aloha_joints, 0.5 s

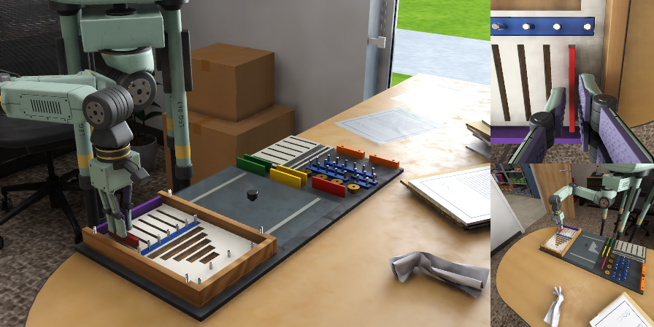R joints 62 100 -81 112 -78 94 13, 675 -40 69, 0 0 -100, 62 -79 0, 12. Torso joints 530. Base. Camera 1732 -3 668, -89 18 -42, 21 98 -1
[1.085, 1.740, -1.418, 1.951, -1.354, 1.646, 0.220, 0.10, 0.530, 0.000, 0.000, 0.000]

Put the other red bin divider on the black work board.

[1.087, 1.718, -1.452, 1.965, -1.387, 1.620, 0.224, 0.10, 0.530, 0.000, 0.000, 0.000]
